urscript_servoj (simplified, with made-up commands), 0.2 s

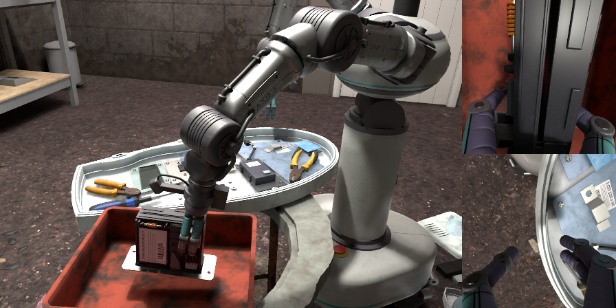R joints 138 -11 19 120 -16 -17 -60, 270 -82 575, 0 0 -100, -13 99 0, 38, tips 0 -25 96, 8 24 97, -8 24 97. L joints 117 43 -18 52 9 -48 42, 359 497 581, 21 1 -98, 6 -100 0, 30, tips 0 21 95, 8 -19 96, -8 -22 96. Torso joints 12. Camera 238 930 940, 12 -89 -44, -99 -14 0
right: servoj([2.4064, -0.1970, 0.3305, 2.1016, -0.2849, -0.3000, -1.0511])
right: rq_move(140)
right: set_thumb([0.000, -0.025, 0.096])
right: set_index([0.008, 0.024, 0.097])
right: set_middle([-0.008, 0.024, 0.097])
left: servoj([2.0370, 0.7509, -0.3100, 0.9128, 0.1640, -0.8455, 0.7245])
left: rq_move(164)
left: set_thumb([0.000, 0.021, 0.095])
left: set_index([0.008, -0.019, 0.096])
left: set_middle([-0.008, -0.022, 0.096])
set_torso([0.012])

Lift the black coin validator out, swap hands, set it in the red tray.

right: rq_move(139)
left: servoj([2.0163, 0.7560, -0.2971, 0.9061, 0.1695, -0.8348, 0.7192])
left: rq_move(209)
left: set_thumb([0.000, -0.014, 0.073])
left: set_index([0.008, 0.008, 0.085])
left: set_middle([-0.008, 0.009, 0.083])
